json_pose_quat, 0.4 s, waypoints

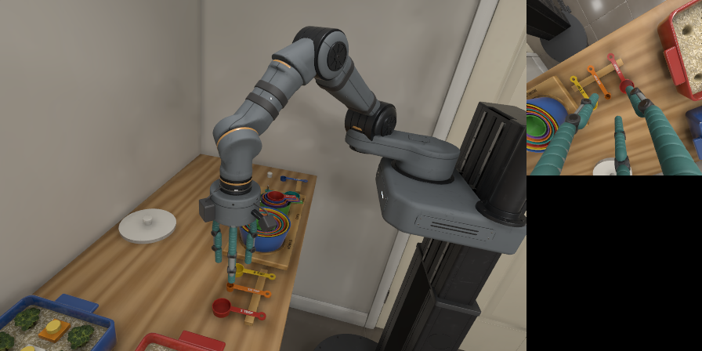R 468 307 116, -1 -1 -100, -27 96 -1, 63. Base. Camera 315 812 608, 18 -88 -45, -97 -24 9
{"arm": {"position": [0.468, 0.307, 0.116], "rotation": [0.008, 0.134, -0.991, 0.006], "gripper": 0.063}, "base": [0.000, 0.000, 0.000]}

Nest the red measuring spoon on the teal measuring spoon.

{"arm": {"position": [0.472, 0.334, 0.051], "rotation": [0.006, 0.256, -0.967, 0.003]}}
